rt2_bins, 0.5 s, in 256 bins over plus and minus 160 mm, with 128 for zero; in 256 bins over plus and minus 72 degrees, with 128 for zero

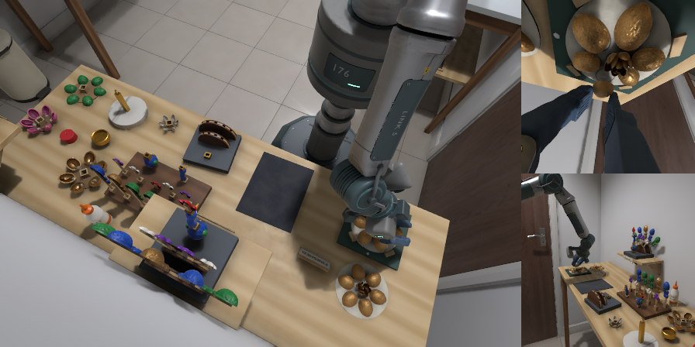R 536 292 51, -25 63 -74, -96 -25 11, 25. Base. Camera 872 79 699, -40 -20 -89, -49 87 3

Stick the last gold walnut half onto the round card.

0 128 128 113 128 128 129 200 128 128 128
